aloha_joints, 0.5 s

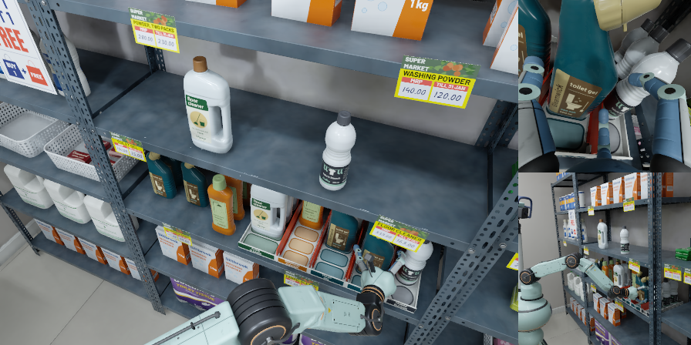R joints 44 63 69 -56 -46 129, 684 -466 116, 96 -12 -25, -12 -99 0, 107, tips 0 -95 140, 41 24 146, -38 20 146. Torso joints 313. Base. Camera -39 -378 1071, 66 30 -69, 41 -91 0
[0.760, 1.101, 1.198, -0.974, -0.797, 2.256, 0.76, 0.000, -0.095, 0.140, 0.041, 0.024, 0.146, -0.038, 0.020, 0.146, 0.313, 0.000, 0.000, 0.000]

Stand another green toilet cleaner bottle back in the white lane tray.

[0.784, 1.060, 1.294, -0.958, -0.844, 2.207, 0.76, 0.000, -0.095, 0.140, 0.041, 0.023, 0.146, -0.038, 0.021, 0.147, 0.313, 0.000, 0.000, 0.000]
